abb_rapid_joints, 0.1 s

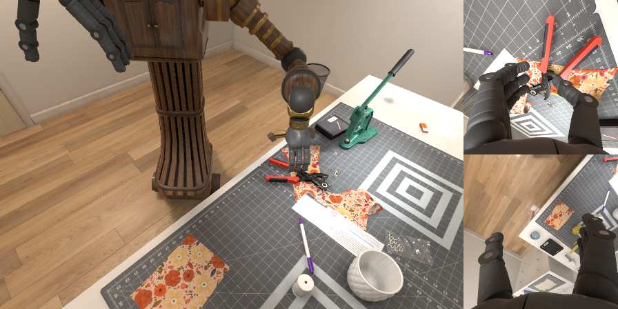R joints 113 -21 4 9 -115 -67, 666 12 543, 0 0 -100, 0 100 0, 126, tips 0 -75 145, 23 74 147, 0 74 147, -23 74 147. L joints 2 52 104 45 -91 13, 492 498 99, 19 10 -98, -98 -3 -19, 38, tips 0 29 145, 23 -27 146, 0 -27 146, -23 -27 146. Torso joints 749. Camera 1069 260 740, -69 3 -73, -1 100 4
T_ROB_R: MoveAbsJ [112.9,-20.7,3.6,8.7,-114.9,-67.1], vmax, fine, tool0;
T_ROB_R: g_MoveTo 126.1;
T_ROB_R: Set_thumb [0.0,-75.3,145.1];
T_ROB_R: Set_index [23.0,73.6,146.7];
T_ROB_R: Set_middle [0.0,73.6,146.7];
T_ROB_R: Set_ring [-23.0,73.6,146.7];
T_ROB_L: MoveAbsJ [2.3,51.6,104.3,45.2,-91.3,12.5], vmax, fine, tool0;
T_ROB_L: g_MoveTo 37.8;
T_ROB_L: Set_thumb [0.0,28.7,144.9];
T_ROB_L: Set_index [23.0,-26.7,146.4];
T_ROB_L: Set_middle [0.0,-26.7,146.4];
T_ROB_L: Set_ring [-23.0,-26.7,146.4];
Set_torso [748.9];

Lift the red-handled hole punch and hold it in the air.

T_ROB_L: MoveAbsJ [2.1,51.2,103.7,45.0,-91.1,12.6], vmax, fine, tool0;
T_ROB_L: g_MoveTo 37.6;
T_ROB_L: Set_thumb [0.0,28.5,144.9];
T_ROB_L: Set_index [23.0,-26.8,146.3];
T_ROB_L: Set_middle [0.0,-26.8,146.3];
T_ROB_L: Set_ring [-23.0,-26.8,146.3];
